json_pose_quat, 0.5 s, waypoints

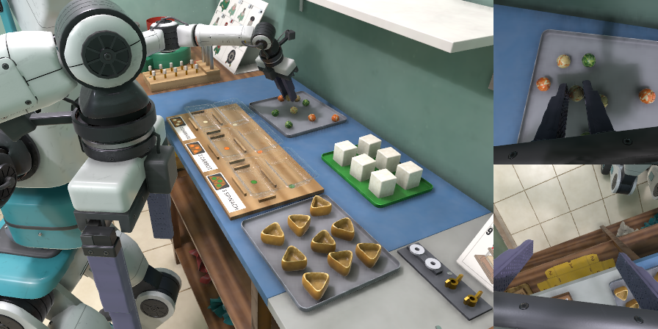R 342 -376 262, 0 0 -100, 0 100 0, 128. L 514 598 52, 32 38 -87, 76 -65 0, 23. Base. Camera 485 -688 616, -8 83 -55, 100 8 -1
{"right": {"position": [0.342, -0.376, 0.262], "rotation": [0.000, 0.001, 1.000, 0.000], "gripper": 0.128}, "left": {"position": [0.514, 0.598, 0.052], "rotation": [0.108, -0.878, -0.403, -0.234], "gripper": 0.023}, "base": [0.000, 0.000, 0.000]}

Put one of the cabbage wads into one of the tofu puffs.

{"left": {"position": [0.521, 0.482, 0.101], "rotation": [0.108, -0.878, -0.402, -0.234]}}
